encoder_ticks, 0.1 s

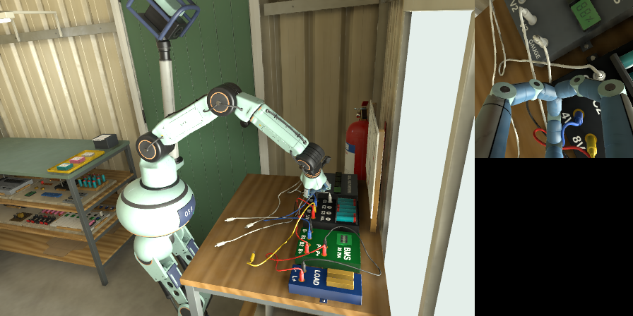R joints 3 49 75 42 59 32, 598 110 78, 0 57 -82, 49 -72 -50, 0, tips 0 -4 133, 10 4 132, -7 4 132. Torso joints 299. Base. Camera 714 -1019 711, -33 86 -39, 94 32 -9
2084,2605,2906,2526,2723,2417,0,0,-4,133,10,4,132,-7,4,132,299,0,0,2048

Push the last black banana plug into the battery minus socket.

2045,2586,2906,2405,2676,2526,0,0,7,125,-4,-3,122,5,-3,122,299,0,0,2048
